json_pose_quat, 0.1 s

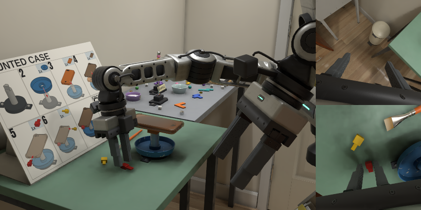R 552 -16 824, -17 13 -98, -61 -79 0, 25. L 370 351 1000, 53 5 -85, 9 -100 0, 82. Base. Camera 504 858 1265, -4 -95 -32, -100 4 2
{"right": {"position": [0.552, -0.016, 0.824], "rotation": [0.036, -0.942, 0.319, 0.100], "gripper": 0.025}, "left": {"position": [0.370, 0.351, 1.000], "rotation": [0.011, -0.960, -0.043, -0.277], "gripper": 0.082}, "base": [0.000, 0.000, 0.000]}

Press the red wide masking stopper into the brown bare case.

{"right": {"position": [0.551, -0.015, 0.816], "rotation": [0.035, -0.942, 0.319, 0.099]}}
